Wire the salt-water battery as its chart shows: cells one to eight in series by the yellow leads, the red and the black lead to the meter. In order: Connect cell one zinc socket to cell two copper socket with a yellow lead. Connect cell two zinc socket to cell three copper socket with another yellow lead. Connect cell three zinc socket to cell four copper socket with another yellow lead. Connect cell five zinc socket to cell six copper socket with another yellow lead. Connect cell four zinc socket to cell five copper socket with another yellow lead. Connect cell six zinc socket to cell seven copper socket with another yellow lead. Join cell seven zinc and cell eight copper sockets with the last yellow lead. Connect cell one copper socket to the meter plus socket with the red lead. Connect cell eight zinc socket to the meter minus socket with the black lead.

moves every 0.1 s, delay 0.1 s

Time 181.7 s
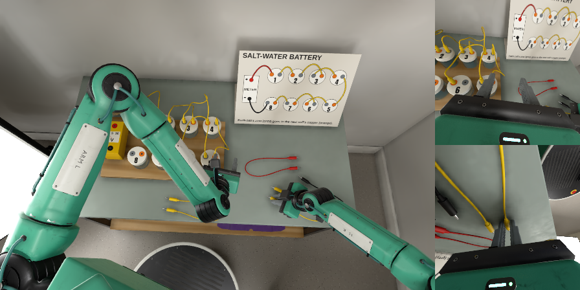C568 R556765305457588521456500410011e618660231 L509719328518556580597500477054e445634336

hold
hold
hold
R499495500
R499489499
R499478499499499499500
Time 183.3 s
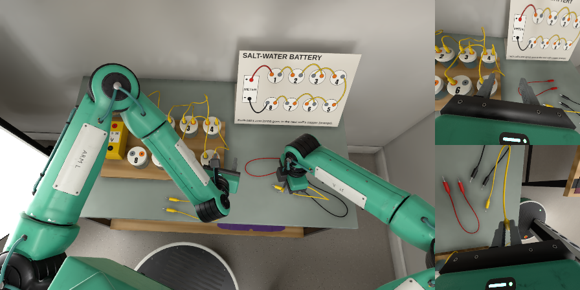C568 R558722305510596476525474407011e600624254 L509719328518556580597501478054e445634336

R501458500499466476500e468460515
R502457499501465477500e472462506
R502457500503465478500e476463498
R501458499505469481500e481465491
R500457499506474483500
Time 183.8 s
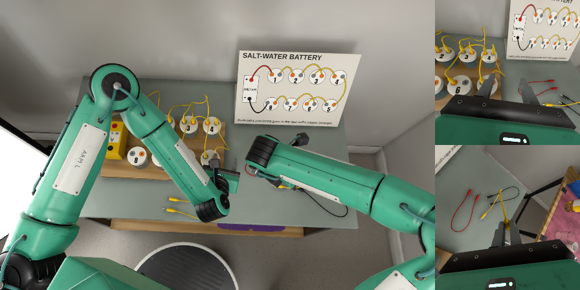C568 R559701305556583497560457433011e588606256 L509719328518556580597500478054e444634336

R500456500508482487500
R500455500509488490500
R499454499509492492500 L502499499500502500500
R499455499509494493500e495477476 L506499498500505500500
R499455499509494493500e495478475 L516499495499511500500
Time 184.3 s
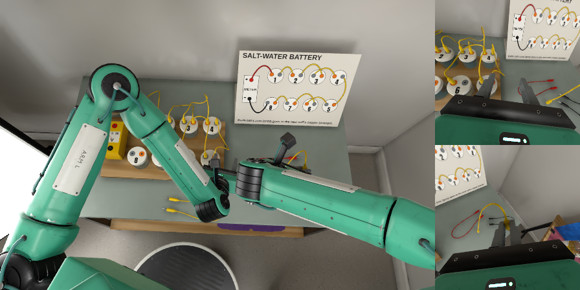C568 R560674305570564531569450447011e583587241 L510719328520557580597500475054e444634336

R499455499509493493500e497482474 L528498492497518500500
R499455499509493493500e499484473 L537498489496524501500
R500455499509494493500e499487474 L541498486497529502500
R499460499508495493500e499490477 L538499480497531503500
R498468500506496495500e500493482 L532500475496531503500
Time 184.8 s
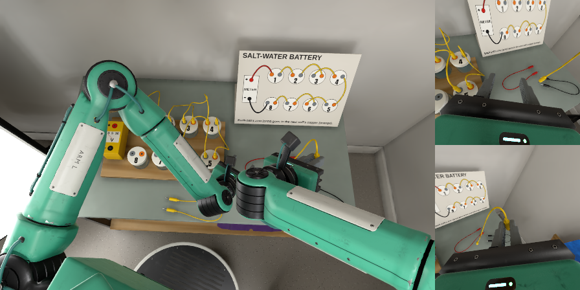C568 R560650305573547550569450447011e583578226 L528719322548561562579501438054e444629335

R499479500504497497500e501496489 L526501472497530502500
R499488500503498498500 L520503472498527502500e494502503
L513502478498520502500e492507505
L507501487498512501500e493508505
L503500494499506500500e496506503
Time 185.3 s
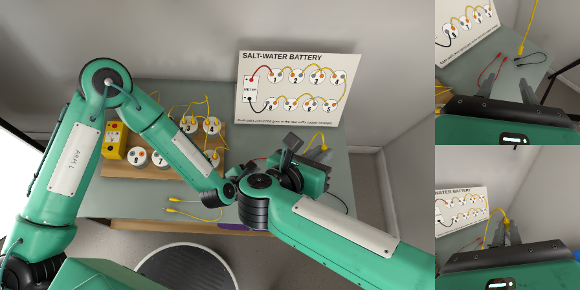C568 R560642305572541555569450447011e583577222 L539721310567566534544500410054e442629336

L500499497500502500500e497503502
hold
R499498499
hold
hold
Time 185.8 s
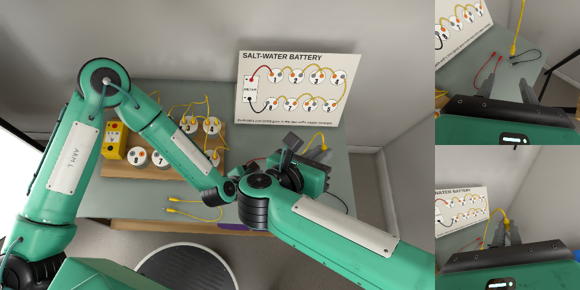C568 R560642305572541555569450447011e583577222 L540721309568567530540500408054e441630336

hold
hold
hold
hold
hold
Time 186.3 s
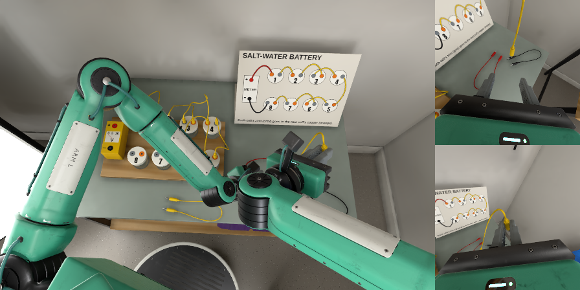C568 R560642305572541555569450447011e583577222 L540721309568567530540500408054e441630336

hold
hold
L506500502e499510503
L515501506501500499500e501519504
L525502510501500498500
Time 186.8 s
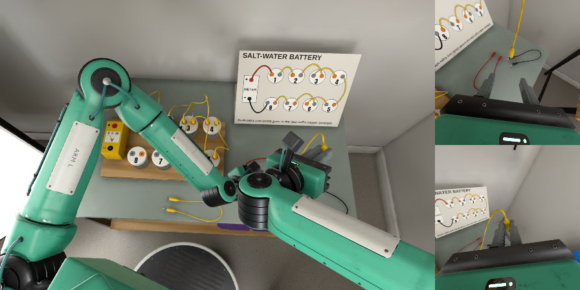C568 R560642305572541555569450447011e583577222 L543721310568567530540500408054e441634337

R499499499 L533501512501500497500
L532500512501500497500e519508494
L526500509e517505494
L517499507e511503496
L510498505
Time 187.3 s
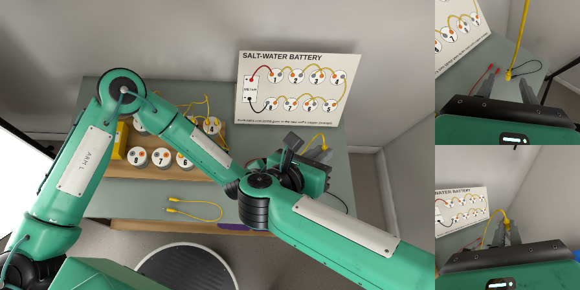C568 R560642305572541555569450447011e583577222 L558722315571564531540500408054e449637335

L504498502
hold
hold
hold
hold
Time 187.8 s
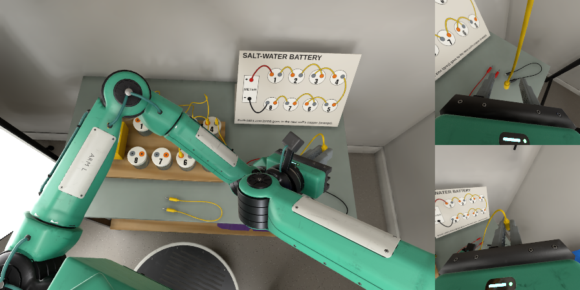C568 R560642305572541555569450447011e583577222 L561722317571564531540500408054e450638334

hold
hold
hold
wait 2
L496499498500500500491
L494498497500500500460
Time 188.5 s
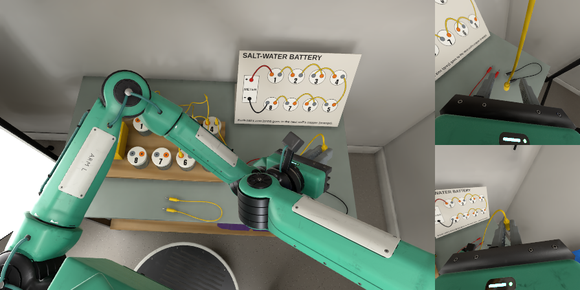C568 R560642305572541555569450447011e583577222 L560722317571564531540500408054e450638335

L496498498500500499460
L498499499500500499473
hold
hold
hold
hold
